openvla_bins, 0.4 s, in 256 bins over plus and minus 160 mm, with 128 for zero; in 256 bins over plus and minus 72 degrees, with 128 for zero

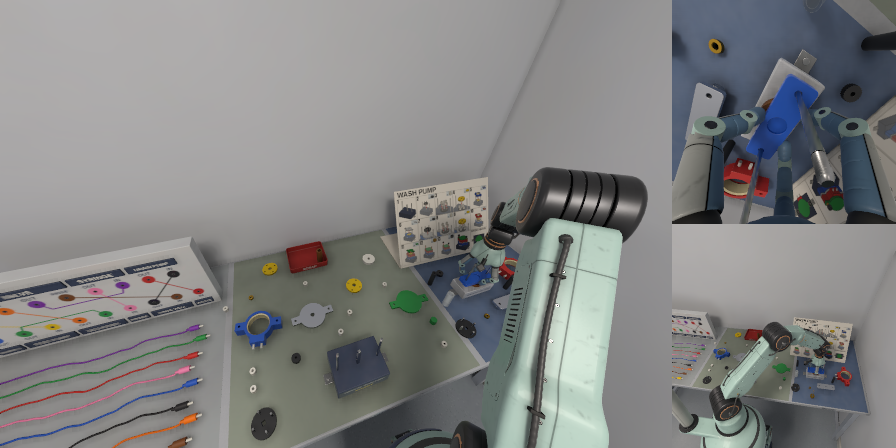R 484 176 782, 0 77 64, -31 -60 73, 44, tips 0 -32 146, 24 16 145, -25 16 145. Base. Camera 700, 0 -77 -64

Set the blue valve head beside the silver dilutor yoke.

128 120 121 128 128 128 52 128 128 128 129 126 128 128 128 128 128 128 128
